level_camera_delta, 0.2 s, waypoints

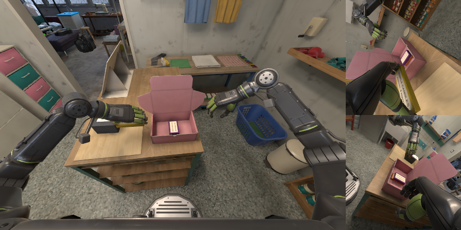R 208 405 361, -9 100 1, -99 -9 7, 35, tips 15 21 124, 21 72 125, 4 72 125, -12 73 121, -27 75 109. L -197 429 335, -3 91 41, -100 0 -8, 96, tips 15 23 117, 21 -116 119, 4 -114 121, -12 -110 120, -28 -106 101. Base. Head 0 48. Camera 564, 0 75 67, 100 0 0

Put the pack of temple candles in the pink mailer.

R500500500500500500499t500500500i500501500m500500500r500500500l500500500 L561499511500500499500t499498501i500509504m500503501r500501500l500500500
